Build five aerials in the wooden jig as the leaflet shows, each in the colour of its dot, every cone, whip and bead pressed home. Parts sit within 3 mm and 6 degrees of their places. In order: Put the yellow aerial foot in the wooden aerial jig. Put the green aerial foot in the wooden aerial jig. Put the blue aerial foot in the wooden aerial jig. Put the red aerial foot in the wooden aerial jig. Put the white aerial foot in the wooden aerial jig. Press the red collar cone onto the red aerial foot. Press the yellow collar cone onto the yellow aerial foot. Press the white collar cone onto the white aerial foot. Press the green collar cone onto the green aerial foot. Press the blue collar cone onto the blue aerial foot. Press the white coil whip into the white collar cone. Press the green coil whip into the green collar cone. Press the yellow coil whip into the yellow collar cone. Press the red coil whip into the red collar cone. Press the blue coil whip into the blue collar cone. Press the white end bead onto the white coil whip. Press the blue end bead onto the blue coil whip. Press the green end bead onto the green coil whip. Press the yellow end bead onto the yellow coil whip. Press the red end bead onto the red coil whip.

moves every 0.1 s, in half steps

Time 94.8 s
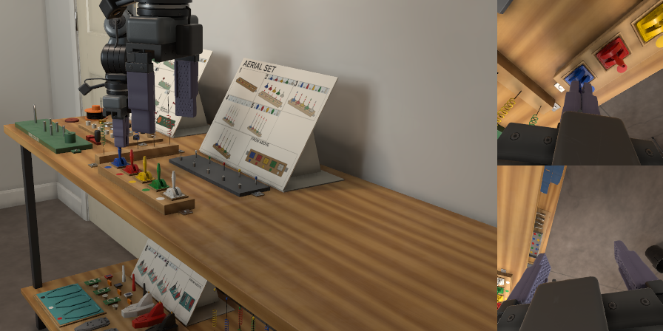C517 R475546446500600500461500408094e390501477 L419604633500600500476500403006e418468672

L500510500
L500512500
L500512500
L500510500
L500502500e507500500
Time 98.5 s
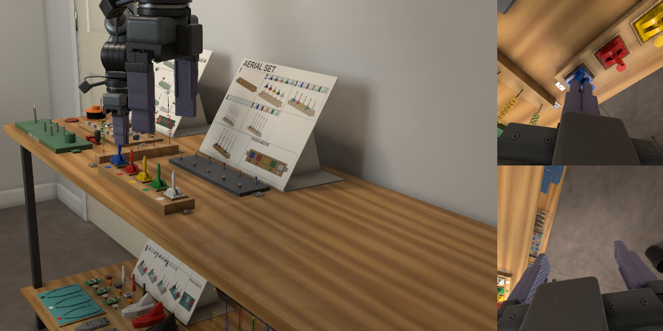C517 R475546446500600500461500408094e390501477 L420603633500600500476500403006e419466673

L500498500498500496500
L498498499496500495500
L500500500498500493500
L499500502498500493500
L500500500499500494500
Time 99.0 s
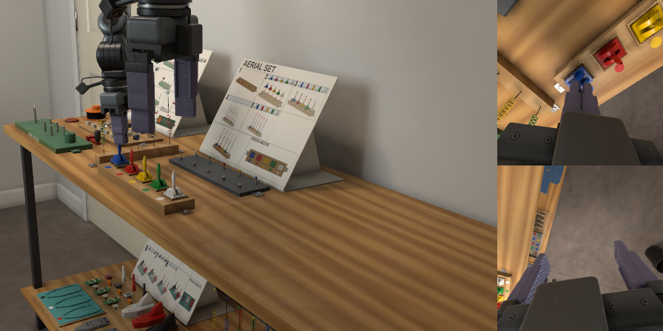C517 R475546446500600500461500408094e390501477 L419602633506600497476499403006e418466673

L502500501500500497500
hold
hold
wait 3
L500502500
L500504500
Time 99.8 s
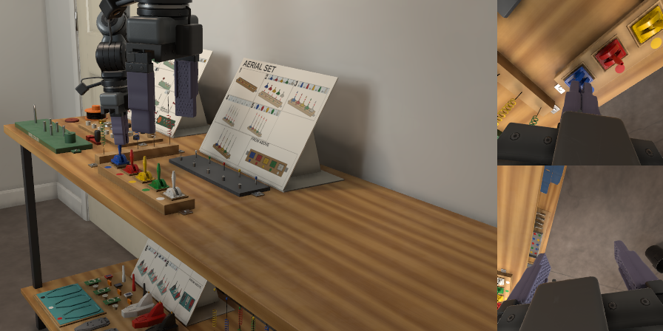C517 R475546446500600500461500408094e390501477 L420603633506600497476499403006e417466673

hold
L501504498
L501508498
L500510500
L500508500
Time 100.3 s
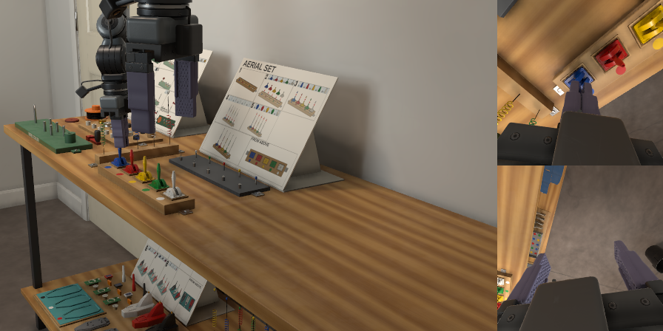C517 R475546446500600500461500408094e390501477 L420605633506600497476499403006e417467673

L500504500
hold
hold
L500502500500500500513
hold
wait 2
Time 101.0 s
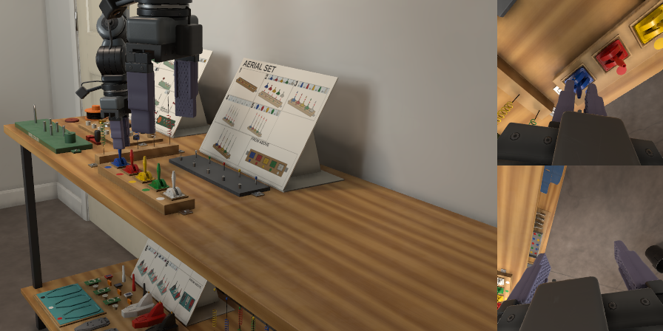C517 R475546446500600500461500408094e390501477 L419605633506600497476499403019e417468672

hold
hold
L500492500502500501500
L499480502502500507500
L501464513503500510500
L508448530504500508500
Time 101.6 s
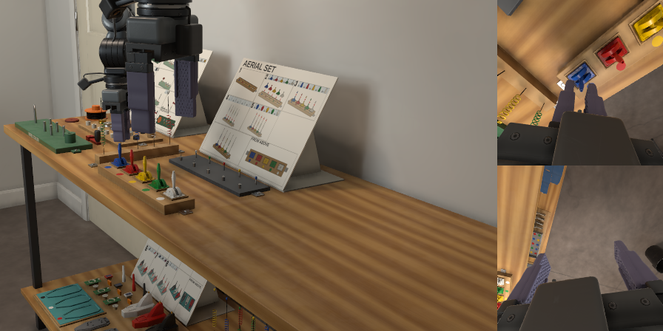C517 R475546446500600500461500408094e390501477 L420599634502600499476500403019e419464674

L513438549
L519434566500500503500
L522436575
L525438578
L526442580
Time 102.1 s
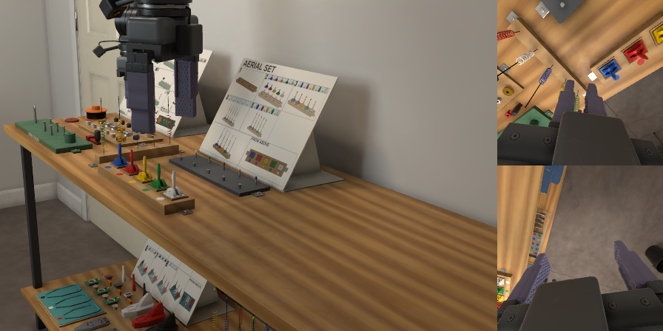C517 R475546446500600500461500408094e390501477 L426581654500600500476500403019e432442680

L526448583
L525456588
L526468590
L523496574
L513534544
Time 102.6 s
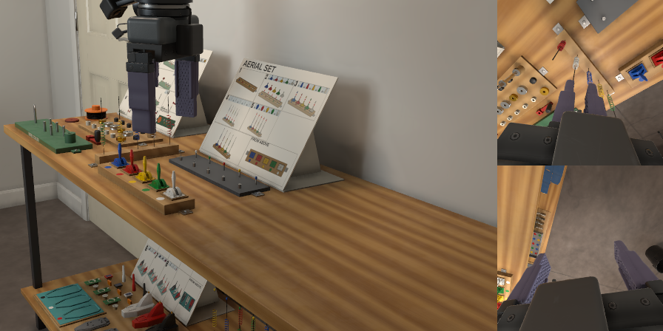C517 R475546446500600500461500408094e390501477 L432574676500600500476500403019e442429679

L504562518
L499572504
L501566498
L500556497
L500538500
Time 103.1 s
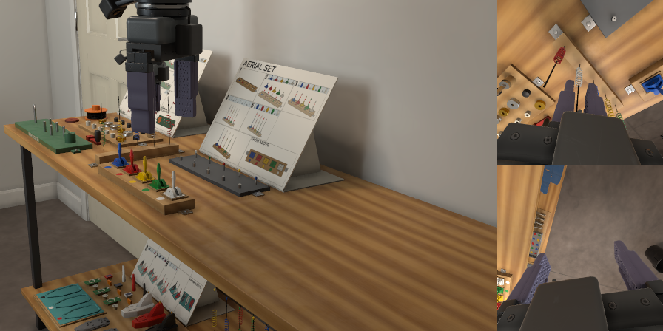C517 R475546446500600500461500408094e390501477 L432592676500600500476499403019e430445680

hold
L502502501
hold
hold
L500500500500500500481
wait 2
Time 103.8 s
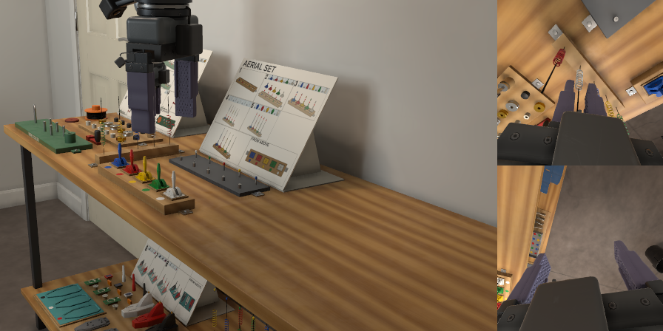C517 R475546446500600500461500408094e390501477 L432593677500600500476500403019e429447680

hold
hold
hold
hold
hold
L500486500
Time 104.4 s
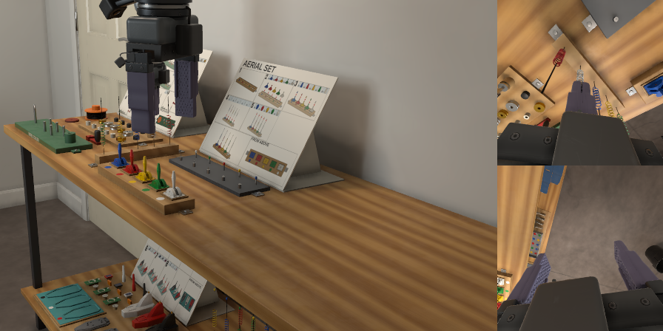C517 R475546446500600500461500408094e390501477 L432592676500600500476500403000e429447680

L500460500
L506446485
L515452456
L521464426
L529472410
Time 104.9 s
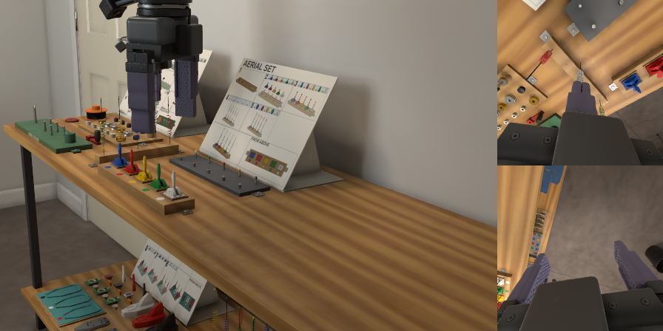C517 R475546446500600500461500408094e390501477 L436580665500600500476500403000e437436680

L532476405
L533478400
L531480399
L533482398
L533484400
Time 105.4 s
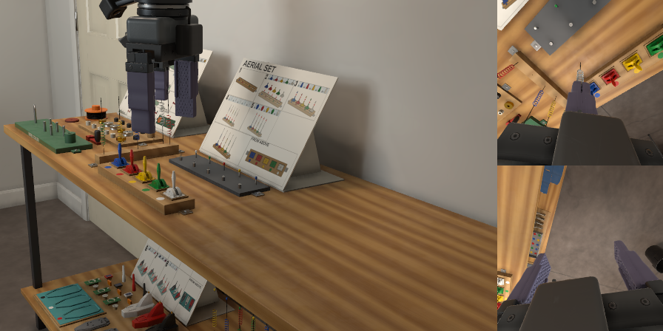C517 R475546446500600500461500408094e390501477 L445575637500600500476500403000e438439679

L533484400
L533484398
L533486398
L533488400
L533490400e507584453
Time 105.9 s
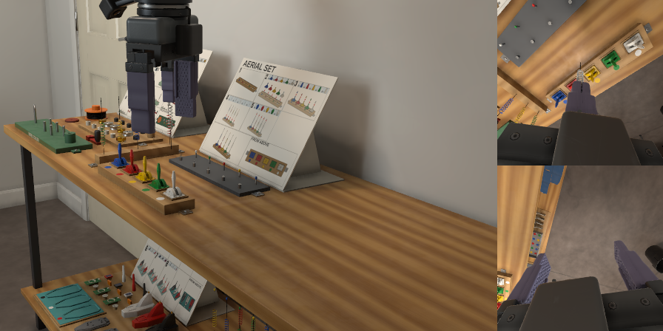C517 R475546446500600500461500408094e390501477 L454571610500600500476500403000e436458674

L533490398e515586442
L533492398
L533496400
L533498400
L529502412
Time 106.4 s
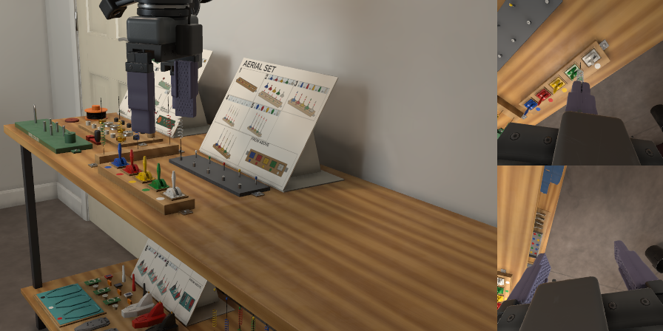C517 R475546446500600500461500408094e390501477 L463569582500600499476499403000e441480654

L520510435
L511512464
hold
hold
L499500502
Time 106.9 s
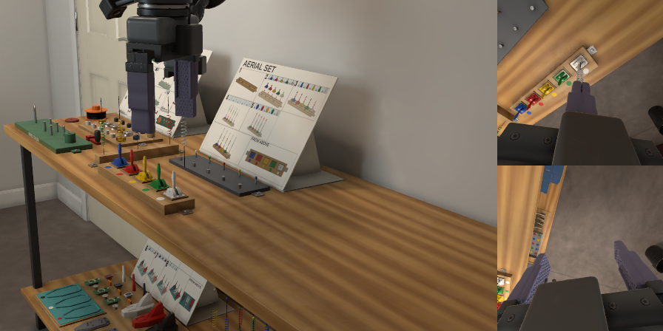C517 R475546446500600500461500408094e390501477 L465571575500600500476500403000e444486645

hold
hold
L482502504
L467502508
L469504509
L482506504
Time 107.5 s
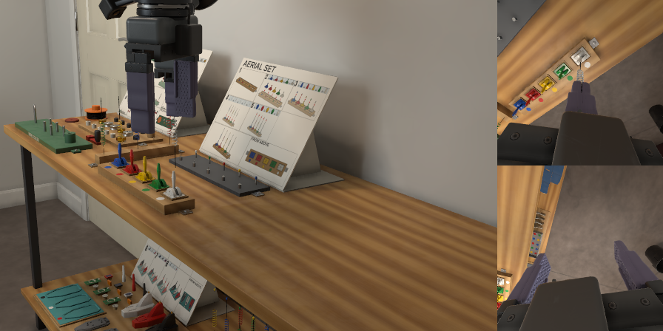C517 R475546446500600500461500408094e390501477 L460572577500600500476500403000e441486647

L492508501
L497510500
L502512501
L501512498
hold
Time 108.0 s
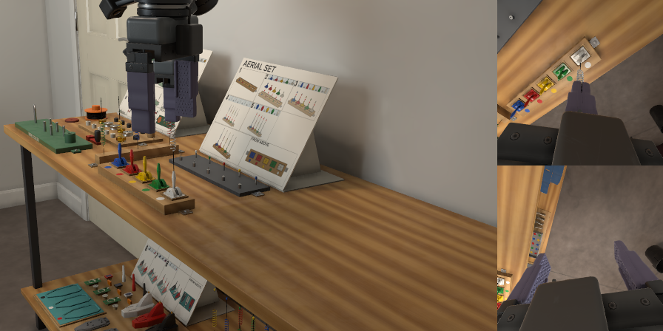C517 R475546446500600500461500408094e390501477 L459574577500600500476500403000e440486647

L500502500
hold
hold
L500514500
L500528500
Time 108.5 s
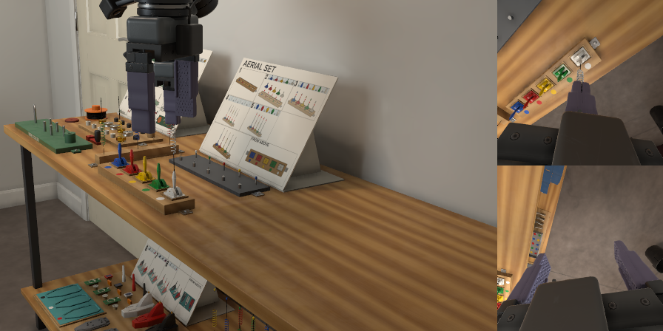C517 R475546446500600500461500408094e390501477 L459577577500600500476500403000e440486647

L498528499
L500522500
L500518500
L500516500
L500516500
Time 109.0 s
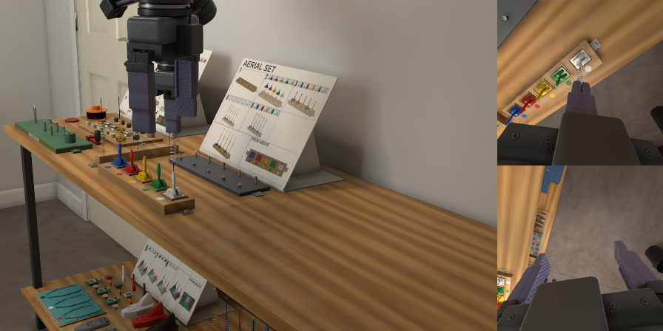C517 R475546446500600500461500408094e390501477 L460581576500600500476500403001e439487646

L497512500
L496502502
L496494502
L496492502
hold
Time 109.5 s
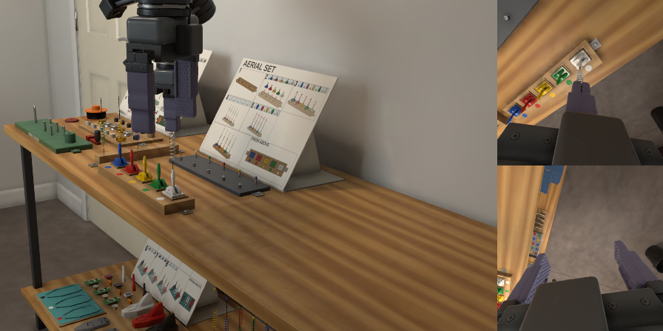C517 R475546446500600500461500408094e390501477 L459580577500600500476500403000e439487647

hold
hold
L500504500
L500508500
L498508499
hold
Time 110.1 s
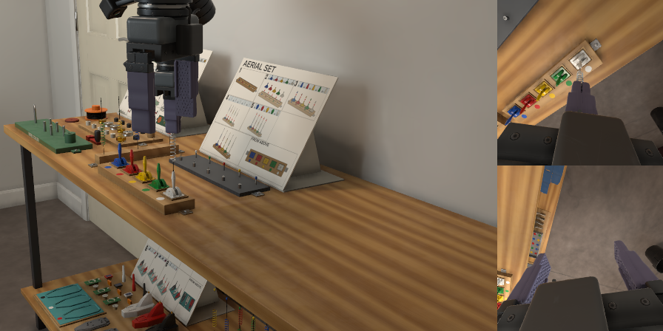C517 R475546446500600500461500408094e390501477 L460581577500600500476500403000e439487647

hold
L497502500500500500519
hold
hold
hold
hold
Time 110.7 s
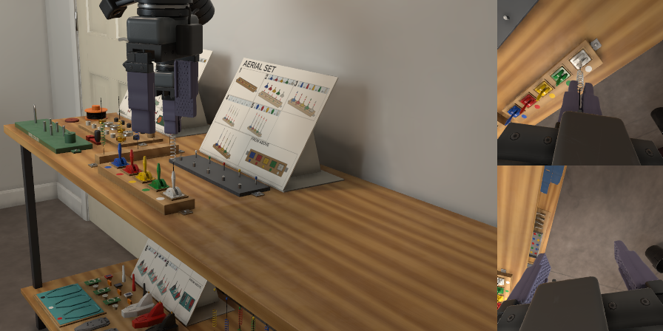C517 R475546446500600500461500408094e390501477 L459581577501600500476500403016e438487647

hold
L497498500
L475496507
L450492518
L426490533
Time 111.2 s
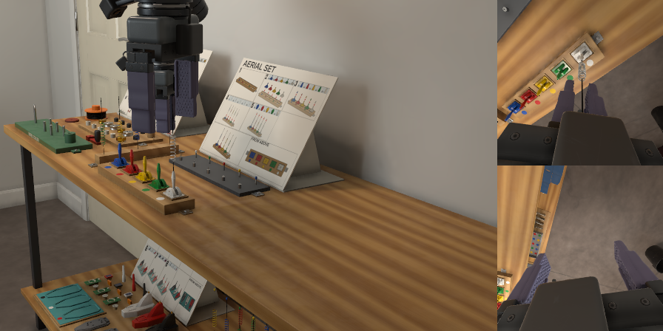C517 R475546446500600500461500408094e390501477 L454580578500600500476500403019e436486650

L413490545e474464556
L408488554e478452561
L412488560e480444562
L417488566e484436560
L421490571e490430555
